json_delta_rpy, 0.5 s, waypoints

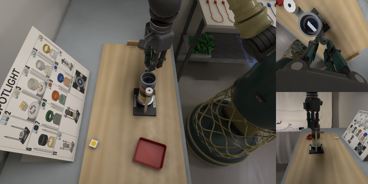R 659 -248 210, 0 0 -100, 9 -100 0, 24. Camera 895 86 655, -25 -46 -85, -91 41 5

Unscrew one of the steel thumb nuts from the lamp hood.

{"arm": {"position": {"x": 3.3, "y": -8.8, "z": -0.4}, "rotation": {"roll": 0.0, "pitch": -0.5, "yaw": 27.8}, "grip": 0.13}}
